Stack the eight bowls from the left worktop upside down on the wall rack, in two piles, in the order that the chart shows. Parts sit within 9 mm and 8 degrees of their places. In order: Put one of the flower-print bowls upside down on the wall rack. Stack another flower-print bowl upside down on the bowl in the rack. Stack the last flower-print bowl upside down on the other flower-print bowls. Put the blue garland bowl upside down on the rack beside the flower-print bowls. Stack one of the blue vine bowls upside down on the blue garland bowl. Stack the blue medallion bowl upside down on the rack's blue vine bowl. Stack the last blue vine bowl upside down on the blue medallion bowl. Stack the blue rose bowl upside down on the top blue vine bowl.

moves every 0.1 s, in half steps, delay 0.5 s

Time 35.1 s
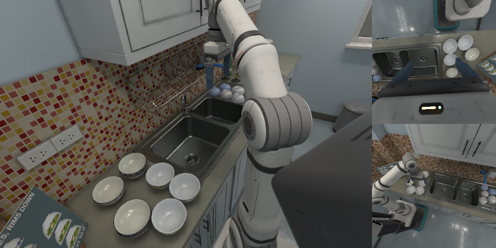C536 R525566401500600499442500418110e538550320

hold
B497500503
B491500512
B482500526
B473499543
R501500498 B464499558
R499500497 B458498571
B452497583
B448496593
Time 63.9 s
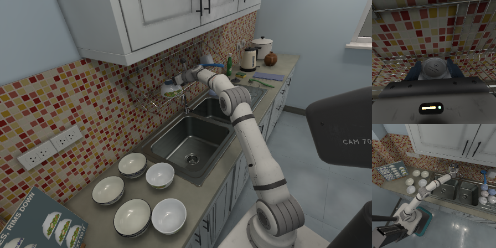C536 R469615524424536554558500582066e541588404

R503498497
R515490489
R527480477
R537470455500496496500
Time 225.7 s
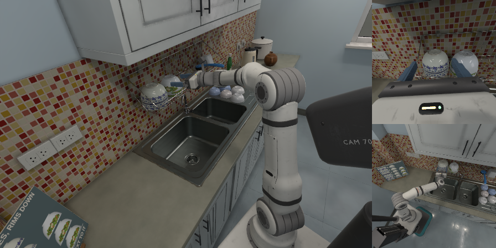C536 R483593473412516545546500589089e557555360

hold
hold
hold
hold
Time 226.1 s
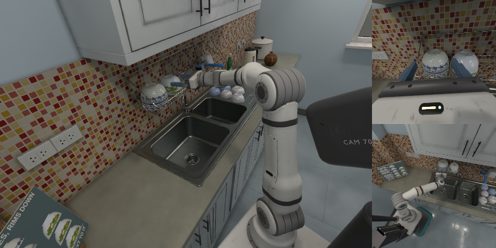C536 R483593473412516545546500589089e557555360

done
